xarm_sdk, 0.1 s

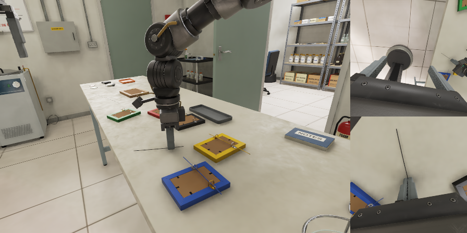R 409 -448 12, 0 0 -100, 96 -28 0, 1. L 448 -89 295, 0 0 -100, 0 -100 0, 110. Camera -53 -299 293, 87 -32 -37, -36 -93 -6
right.set_servo_cartesian([408.6, -447.9, 12.0, 180.0, 0.0, 73.8])
right.set_gripper_position(7)
left.set_servo_cartesian([447.8, -89.3, 294.7, -180.0, 0.0, 0.0])
left.set_gripper_position(850)

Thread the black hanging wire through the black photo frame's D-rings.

right.set_servo_cartesian([408.0, -449.9, 16.3, 180.0, 0.1, 73.8])
right.set_gripper_position(31)
left.set_servo_cartesian([448.0, -89.7, 294.6, -180.0, 0.0, 0.0])
